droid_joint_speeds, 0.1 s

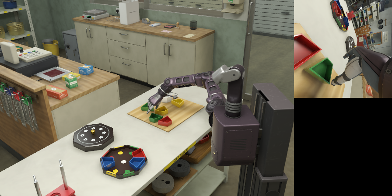R joints 57 101 -76 77 144 -46 -104, 377 -574 91, 34 -26 -90, 68 73 5, 49, tips 12 -3 105, 12 82 105, 5 36 62, -8 34 56, -18 33 50. Torso joints 590. Base. Camera 388 1051 1013, 1 -89 -46, -100 2 -5

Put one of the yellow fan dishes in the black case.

[-0.01, -0.02, 0.02, 0.00, -0.04, 0.00, 0.04, 0.39, 0.000, 0.000, 0.000, 0.000, 0.000, 0.000, 0.000, 0.000, 0.000, 0.000, 0.000, 0.000, 0.000, 0.000, 0.000, 0.000, -0.068, -0.047, -0.11]
